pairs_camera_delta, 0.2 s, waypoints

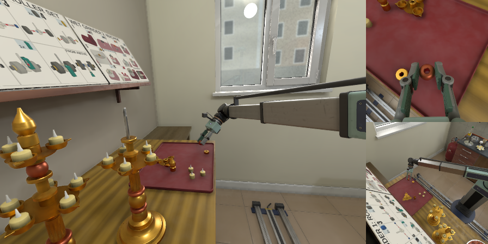R 106 109 944, -63 76 -13, -42 -20 88, 29. Camera 403, -6 -97 -25

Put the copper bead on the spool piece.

position x=-25 y=-25 z=-61 rotation rx=+0.0 ry=-0.2 rz=+0.0 grip=-9
